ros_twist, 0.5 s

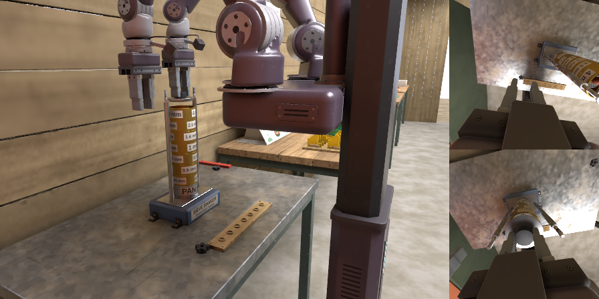R 380 -1 1139, -1 -1 -100, -1 -100 1, 36. L 355 183 1123, 0 0 -100, -1 -100 0, 28. Base. Camera -226 785 1210, 49 -84 -24, -87 -50 -2

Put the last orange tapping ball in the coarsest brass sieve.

right_twist: {linear: {x: -0.002, y: 0.001, z: -0.040}, angular: {x: 0.00, y: 0.00, z: 0.00}}
right_gripper: {position: 0.024}
left_twist: {linear: {x: 0.000, y: 0.000, z: 0.000}, angular: {x: 0.00, y: 0.00, z: 0.00}}
left_gripper: {position: 0.028}
cmd_vel: {linear: {x: 0.000, y: 0.000}, angular: {z: 0.000}}
